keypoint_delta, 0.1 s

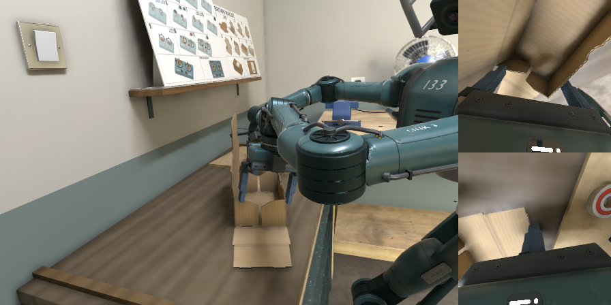R 70 352 1015, -10 99 3, 7 -2 100, 0. L 68 295 660, -20 98 -4, 95 20 22, 110. Base. Camera 1165, -2 26 97, 100 7 0

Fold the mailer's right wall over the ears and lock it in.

R498486498499499484500501493 L493517501513493500518511504 B500500500
